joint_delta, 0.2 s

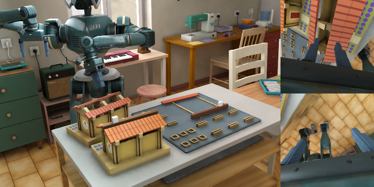R joints 129 57 -102 120 -62 98 -118, 350 -225 355, 0 0 -100, 0 -100 0, 110. L joints 93 25 -90 99 -107 101 24, 497 116 232, 27 27 -92, -69 -62 -38, 37. Torso joints 405. Base. Camera 1804 352 718, -93 -3 -38, -2 100 -4

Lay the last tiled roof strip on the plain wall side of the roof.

R502499501498502502500500 L525610476596538471477500 T499
